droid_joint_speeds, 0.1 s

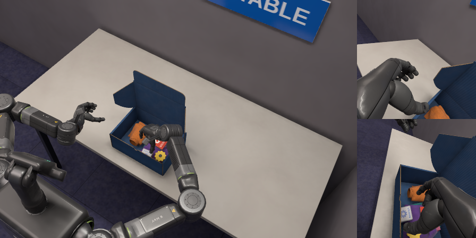R joints 89 33 -85 83 109 -58 -18, 517 -42 968, -17 12 -98, 41 91 4, 49, tips 15 3 125, 15 90 126, 6 44 74, -10 40 66, -22 39 60. L joints 87 50 -85 137 25 -105 161, 485 193 1054, 75 -32 -57, -40 -92 0, 66, tips 15 -6 125, 21 -87 126, 4 -87 126, -13 -88 122, -27 -90 109. Torso joints 282. Base. Camera -141 -565 2297, 52 29 -81, 54 -84 4

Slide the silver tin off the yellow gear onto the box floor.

[-0.09, -0.24, 0.07, -0.32, 0.09, -0.26, -0.64, 0.50, 0.000, 0.000, 0.000, 0.000, 0.000, 0.000, 0.000, 0.000, 0.000, 0.000, 0.000, 0.000, 0.000, 0.000, 0.000, 0.00, 0.00, 0.00, 0.00, 0.00, 0.00, 0.00, 0.31, 0.000, 0.000, 0.000, 0.000, 0.000, 0.000, 0.000, 0.000, 0.000, 0.000, 0.000, 0.000, 0.000, 0.000, 0.000, 0.000, 0.000, 0.000, 0.00]
